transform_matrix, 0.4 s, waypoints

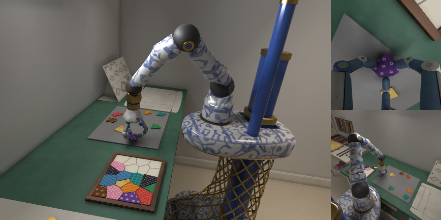R 465 14 33, -1 2 -100, 100 -9 -1, 44, tips 0 -31 133, 26 15 132, -25 15 132. Base. Camera 458 964 594, -14 -91 -40, -99 11 9
matrix: 0.090 0.996 -0.006 0.465 0.996 -0.090 0.019 0.014 0.018 -0.008 -1.000 0.033; gripper: 0.044; thumb: 0.000 -0.031 0.133; index: 0.026 0.015 0.132; middle: -0.025 0.015 0.132
base: 0.000 0.000 0.000

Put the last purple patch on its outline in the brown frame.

matrix: -0.604 0.797 -0.010 0.465 0.797 0.604 0.016 0.086 0.019 0.001 -1.000 0.044; gripper: 0.030; thumb: 0.000 -0.027 0.132; index: 0.022 0.013 0.130; middle: -0.022 0.012 0.130
